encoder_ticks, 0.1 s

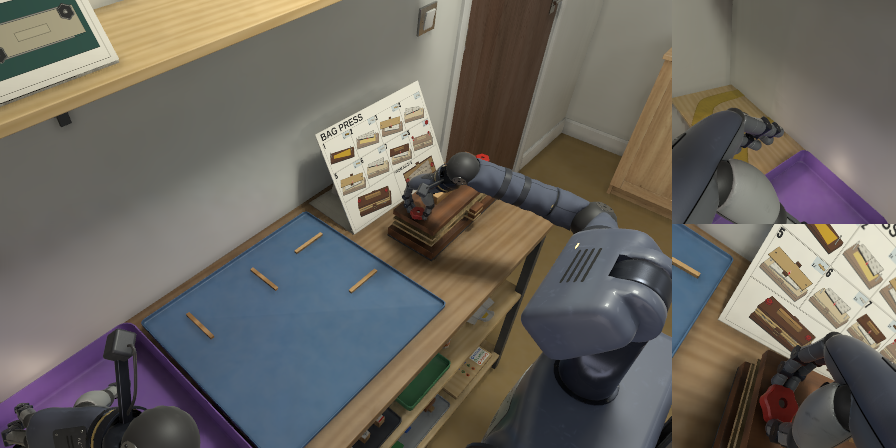R joints 43 68 -31 104 54 -77 39, 558 -427 123, 0 0 -100, 97 -25 0, 30, tips 11 24 124, 24 68 125, 7 71 125, -10 41 57, -22 41 52. L joints 92 82 -51 111 62 -82 99, 535 448 420, 69 -33 -65, -48 -87 -7, 96, tips 15 12 123, 21 -106 124, 4 -106 125, -13 -107 122, -28 -104 102. Torso joints 623. Camera 66 487 1029, 47 -56 -68, -77 -64 -1
2532,2819,1690,3227,2660,1172,2491,30,11,24,124,24,68,125,7,71,125,-10,41,57,-22,41,52,3092,2979,1463,3312,2758,1116,3179,96,15,12,123,21,-106,124,4,-106,125,-13,-107,122,-28,-104,102,623

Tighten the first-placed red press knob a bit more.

2540,2805,1684,3237,2611,1124,2575,15,21,68,104,21,47,118,6,48,116,-10,42,56,-22,42,51,3093,2979,1463,3313,2758,1114,3180,96,15,12,123,21,-106,124,4,-106,125,-13,-107,122,-28,-104,102,623
